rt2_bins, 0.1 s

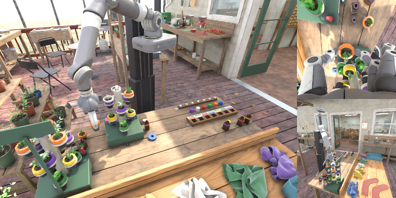R 294 -597 971, 0 -1 -100, -98 22 -1, 45, tips 0 -36 176, 30 106 171, 0 33 178, -30 105 171. Base. Camera 965 -741 1520, -66 51 -55, 62 78 -2

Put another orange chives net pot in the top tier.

0 130 131 150 128 127 131 204 128 128 128 128 127 128 128 128 128 128 126 128 128 128 128
